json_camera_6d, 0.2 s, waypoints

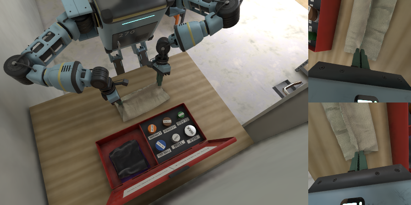R -177 -1 884, 23 48 84, 42 74 -54, 2. L 27 -107 949, -9 80 59, -51 -54 66, 2. Base. Camera 1690, 5 -45 -89
{"right": {"position": [-0.177, -0.001, 0.884], "rotation": [0.880, -0.474, 0.033, 0.415, 0.735, -0.536], "gripper": 0.002}, "left": {"position": [0.027, -0.107, 0.949], "rotation": [-0.853, 0.245, -0.461, -0.514, -0.542, 0.665], "gripper": 0.002}, "base": [0.000, 0.000, 0.000]}

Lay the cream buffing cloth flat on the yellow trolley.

{"right": {"position": [-0.187, -0.007, 0.896], "rotation": [0.885, -0.465, 0.039, 0.409, 0.733, -0.544], "gripper": 0.003}, "left": {"position": [0.021, -0.115, 0.963], "rotation": [-0.855, 0.247, -0.457, -0.515, -0.513, 0.687], "gripper": 0.000}, "base": [0.000, 0.000, 0.000]}
